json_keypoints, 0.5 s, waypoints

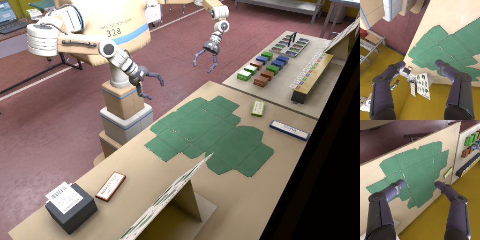R 415 -126 207, 31 52 -80, 26 76 60, 66, tips 0 -42 146, 0 40 147. L 437 223 184, -3 -67 -75, 83 40 -39, 66, tips 0 42 146, 0 -41 147. Base. Camera 1100 -811 831, -48 60 -64, 79 62 -1
{"right": {"points": [378.1, -187.9, 302.9, 403.8, -158.2, 181.7, 426.4, -93.1, 232.8], "thumb": [0.0, -42.1, 146.4], "index": [0.0, 40.3, 146.6]}, "left": {"points": [440.4, 303.2, 273.7, 472.2, 240.5, 167.4, 401.2, 206.1, 201.0], "thumb": [0.0, 41.7, 145.8], "index": [0.0, -40.6, 147.0]}, "base": [0.0, 0.0, 0.000]}

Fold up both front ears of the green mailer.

{"right": {"points": [387.9, -229.9, 232.9, 424.2, -181.1, 120.9, 449.4, -129.2, 184.6], "thumb": [0.0, -41.9, 146.4], "index": [0.0, 40.3, 146.8]}, "left": {"points": [452.4, 313.0, 213.5, 486.2, 248.5, 108.8, 456.7, 193.6, 168.9], "thumb": [0.0, 41.7, 145.6], "index": [0.0, -41.1, 147.0]}, "base": [0.0, 0.6, 0.000]}
